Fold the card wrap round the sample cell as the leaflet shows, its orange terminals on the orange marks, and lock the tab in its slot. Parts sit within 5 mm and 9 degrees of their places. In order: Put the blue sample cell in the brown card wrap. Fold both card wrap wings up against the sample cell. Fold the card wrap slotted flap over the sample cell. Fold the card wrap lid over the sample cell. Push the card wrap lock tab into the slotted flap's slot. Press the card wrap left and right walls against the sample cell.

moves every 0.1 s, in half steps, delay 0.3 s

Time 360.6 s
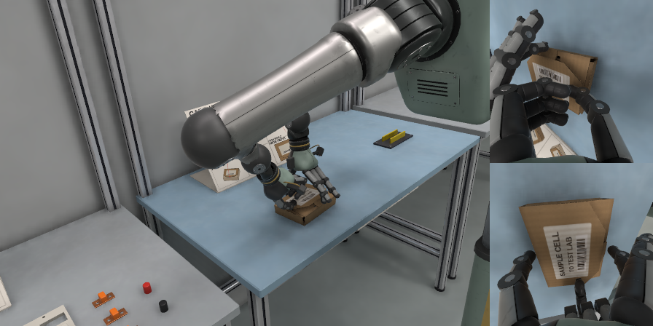C525 R533649507507598483569484429112t500434645i523599633m500563647r477602629e582533544 L522645492541582541442558443000t500500645i523489608m500488609r477489609e482554396

Rt500501500m500499500
Rt500504501i500503497m500490501r500498502
Rt500511502i500499500m500480502r500496503
Rt500516502i500497503m500473501r500494505
R503500499i500495503m500476501r500494505 Lt500503502
Rt500517501i500496503m500476500r500494505
Rt500514501i500495503m500479500r500493505
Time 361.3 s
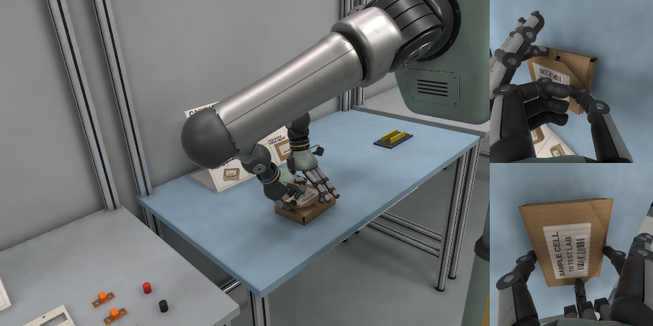C525 R533649507507598483569483429103t500437645i523596635m500557647r477600631e582532544 L522645492541582541442558443000t500500645i523489608m500488609r477489609e482554396

Rt500512501i500493504m500481500r500493504
Rt500509501i500495503m500485501r500493504
Rt500506501i500494503m500490501r500493504 Lt500503501
Rt500504501m500493501 L503498499
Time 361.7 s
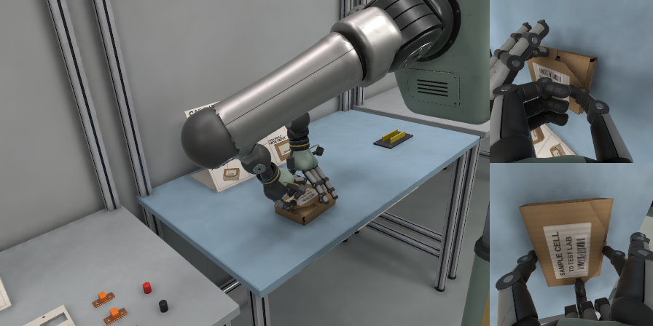C525 R533649507507598483569483429102t500438645i523589640m500557647r477591638e582533544 L522645492541582541442558443000t500500645i523489608m500488609r477489609e482554396

Rt500503501i500498501m500495501r500497502 L502496501
Rt500503501i500504498m500496501r500502499
R503502499t500502500i500507496m500497500r500506497 L502496501
R503504499t500505501i500507495m500494501r500507496
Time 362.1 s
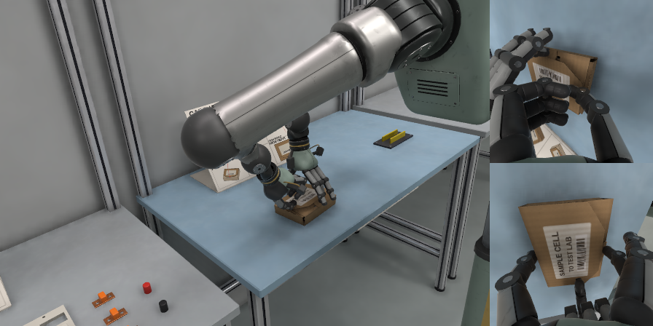C525 R533649507507598483569483429104t500436645i523584642m500558647r477585641e582533544 L522645492541582541442558443000t500501646i523489608m500488609r477489609e482554396

R503504499t500507501i500505497m500490501 L502496501t500499500
Lt500498499
Ri500502499
Rm500489501r500501499 L503498499
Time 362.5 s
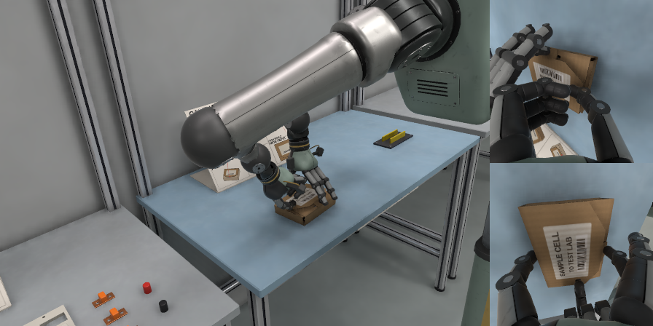C525 R533649507507598483569483429104t500437645i523591638m500558646r477591638e582533544 L521645492541582541442558443000t500502646i523489608m500488609r477489609e482553396

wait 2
Rt500504501i500499500m500492501
Rt500501500i500499500m500497500
Rt500499500i500501500m500501500
Ri500501500
Rt500499500m500501500
Rt500499500i500499500
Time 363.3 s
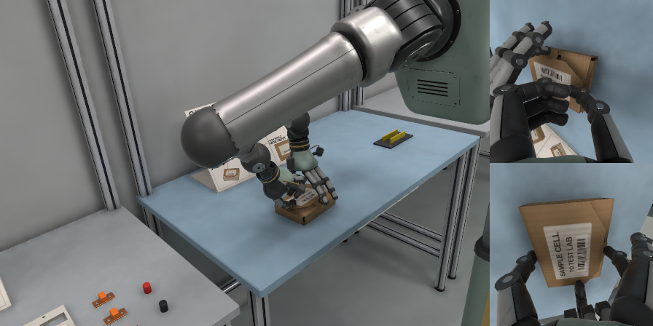C525 R533649507507598483569483429105t500436645i523592637m500559646r477592637e582533544 L521645493541582541442558443000t500501645i523489608m500488609r477489609e482553396

Rt500497500i500503498m500502500
Rt500495500i500504497m500504501
Rt500497500i500504497m500504501
Rt500499500i500504497r500501500
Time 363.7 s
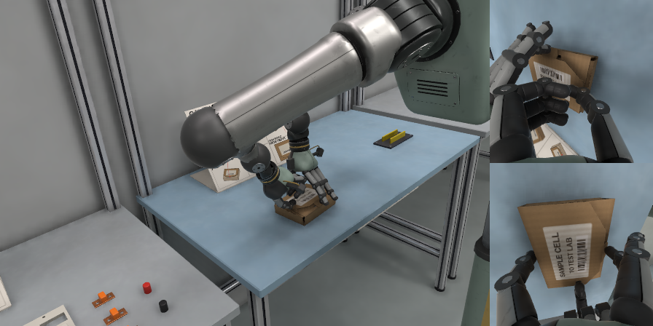C525 R533650507507598483569483429109t500435645i523590639m500561646r477592637e582533544 L521645492541582541442558443000t500501645i523489608m500488609r477489609e482553396

Rt500502500i500507494r500505496
Rm500499500r500507495 L504498500
R502498501i500507494r500507494
Rr500506496 L503498499
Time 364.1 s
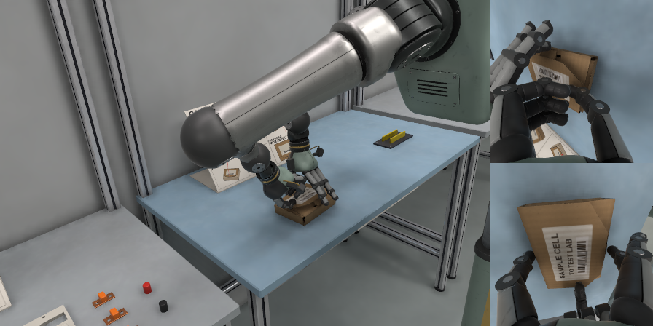C525 R533650507507598483569483429116t500432645i523594636m500566646r477594636e582533544 L521644492541582541442558443000t500500645i523489608m500488609r477489609e482553396

Ri500506495 L503498499
Ri500505495
hold
Ri500504496
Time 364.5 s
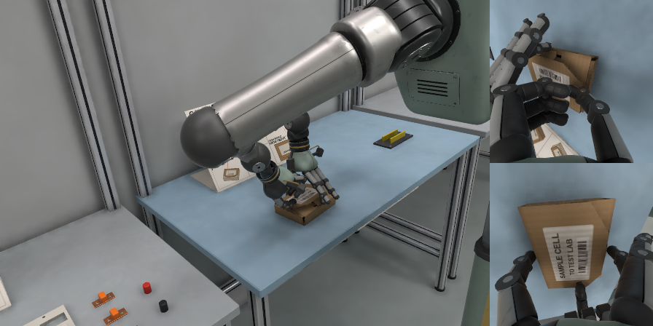C525 R533650507507598483569483429114t500433645i523597634m500565646r477601630e582533544 L521644493541582541442558443000t500500645i523489608m500488609r477489609e482553396

Ri500502498
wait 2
Rt500504500i500505495m500496500r500501499
Rt500505500m500494500 Lt500501501
Rt500505500
Rt500501500m500499500
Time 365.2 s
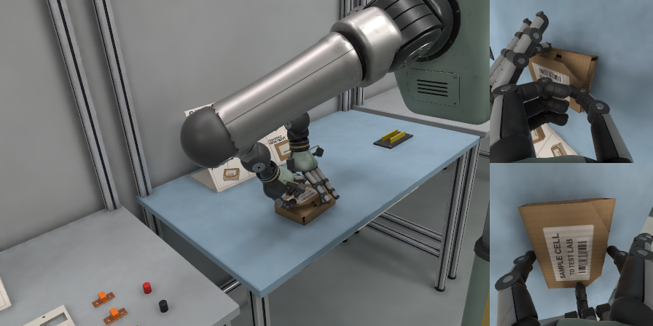C525 R533650507507598483569484429114t500434645i523597634m500565646r477602630e582533544 L521644493541582541442558443000t500500645i523489608m500488609r477489609e482553396

Rt500505502i500504497m500491502r500498502
Rt500511502i500501499m500481502r500494505
Rt500516502i500497503m500474501
Rt500516502i500493505r500494505
